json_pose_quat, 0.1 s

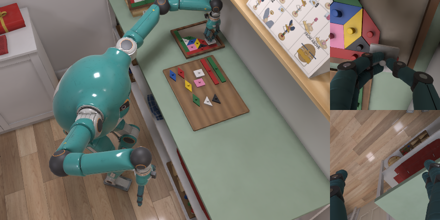R 407 -452 247, 0 0 -100, 0 100 0, 126, tips 0 -75 146, 12 74 147, -12 74 147. L 484 610 70, -1 -1 -100, 72 69 -1, 2, tips 0 10 145, 12 -10 146, -12 -9 147. Base. Camera 620 -884 1443, -16 54 -82, 96 26 -1
{"right": {"position": [0.407, -0.452, 0.247], "rotation": [0.000, 0.000, 1.000, 0.000], "gripper": 0.126, "thumb": [0.000, -0.075, 0.146], "index": [0.012, 0.074, 0.147], "middle": [-0.012, 0.074, 0.147]}, "left": {"position": [0.484, 0.610, 0.070], "rotation": [0.001, -0.392, -0.920, 0.004], "gripper": 0.002, "thumb": [0.000, 0.010, 0.145], "index": [0.012, -0.010, 0.146], "middle": [-0.012, -0.009, 0.147]}, "base": [0.000, 0.000, 0.000]}

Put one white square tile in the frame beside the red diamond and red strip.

{"left": {"position": [0.482, 0.630, 0.063], "rotation": [0.003, -0.393, -0.920, 0.000], "gripper": 0.000, "thumb": [0.000, 0.009, 0.145], "index": [0.012, -0.009, 0.146], "middle": [-0.012, -0.008, 0.146]}}
